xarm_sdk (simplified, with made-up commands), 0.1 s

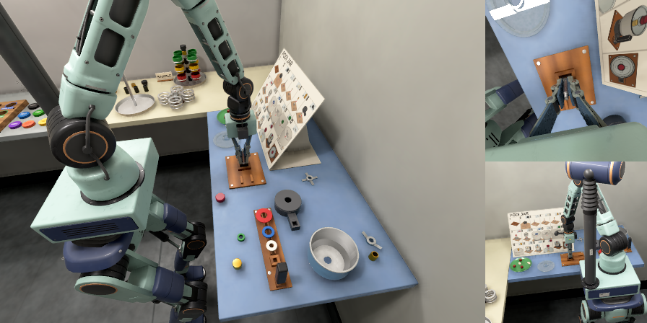R 375 195 850, 0 0 -100, 100 3 0, 10. Base. Camera 320 -415 1435, 6 71 -70, 99 -14 -5
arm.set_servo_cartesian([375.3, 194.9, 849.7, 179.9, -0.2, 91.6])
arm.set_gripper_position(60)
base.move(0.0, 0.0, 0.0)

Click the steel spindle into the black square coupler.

arm.set_servo_cartesian([375.4, 193.9, 855.7, 180.0, -0.2, 91.6])
arm.set_gripper_position(0)
base.move(-0.2, 0.0, 0.0)
